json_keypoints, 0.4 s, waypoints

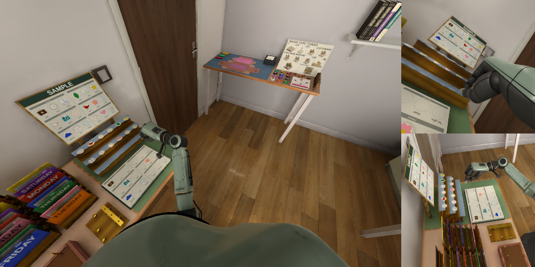R 715 -76 103, 60 32 -73, 68 27 68, 0, tips 19 48 148, 22 64 150, 8 52 83, -13 48 74. Base. Camera 95 -45 722, 55 -38 -75, -57 -82 0
{"arm": {"points": [642.9, -114.4, 190.6, 708.5, -79.0, 96.0, 722.2, -73.6, 109.6], "thumb": [19.4, 47.8, 147.8], "index": [22.2, 64.2, 149.9], "middle": [8.1, 52.1, 83.5], "ring": [-13.5, 48.4, 74.1]}, "base": [0.0, 0.0, 0.000]}

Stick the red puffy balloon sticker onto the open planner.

{"arm": {"points": [575.0, -73.6, 187.1, 629.6, -44.5, 83.8, 644.8, -38.5, 95.5], "thumb": [20.4, 56.0, 145.7], "index": [23.6, 56.2, 147.1], "middle": [8.1, 52.0, 78.2], "ring": [-13.5, 49.9, 69.2]}}
